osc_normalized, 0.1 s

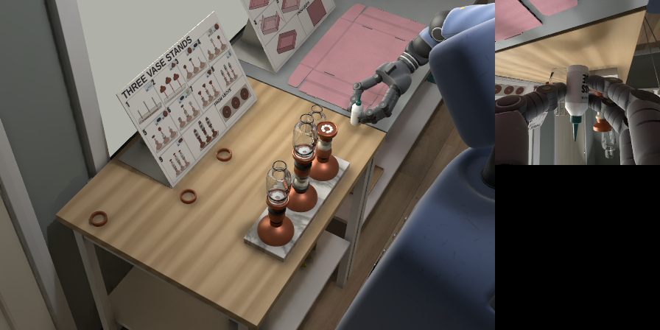R 662 -515 71, 7 87 -48, -99 13 8, 26, tips 0 -26 176, 15 22 178, -15 23 178. Base. Camera -179 660 1399, 50 -45 -74, -66 -75 1

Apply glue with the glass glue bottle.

[-0.001, -0.008, -0.056, 0.000, 0.000, 0.000, 0.85, 0.000, 0.000, 0.000, 0.000, 0.000, 0.000, 0.000, 0.000, 0.000, 0.000, 0.000, 0.000]
